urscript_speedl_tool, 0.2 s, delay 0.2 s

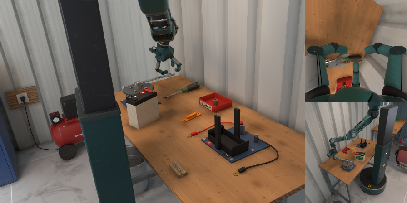R 52 475 1416, 30 91 27, 92 -35 17, 46, tips 0 -31 136, 27 16 136, -27 15 136. Base. Camera 573, -4 41 91, 99 11 0

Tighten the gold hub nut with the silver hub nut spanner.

speedl(in_tool([-0.075, 0.038, -0.003, -0.05, -0.10, 0.26]), a=5)
rq_move(175)
set_thumb([0.000, 0.000, 0.000])
set_index([0.000, 0.000, 0.000])
set_middle([0.000, 0.000, 0.000])
set_base([0.000, 0.000, 0.00])
